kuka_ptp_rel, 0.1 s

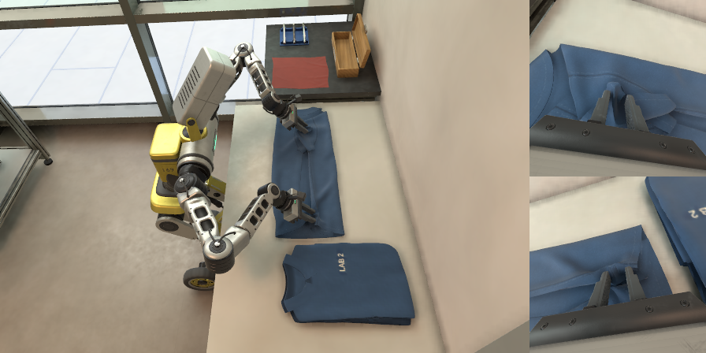R joints 111 67 -115 134 -134 66 80, 467 -244 828, 72 -2 -69, -2 -100 0, 27. L joints 117 57 -117 131 -125 67 83, 468 200 843, 68 -2 -73, -2 -100 0, 27. Torso joints 227. Base. Camera 372 -952 1959, -5 62 -78, 100 1 -6

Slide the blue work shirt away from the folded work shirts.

R: PTP_REL {A1 -0.03, A2 0.45, A3 -0.03, A4 0.01, A5 -0.01, A6 -0.21, A7 -0.39}
R: GRIP(37.3)
L: GRIP(36.4)
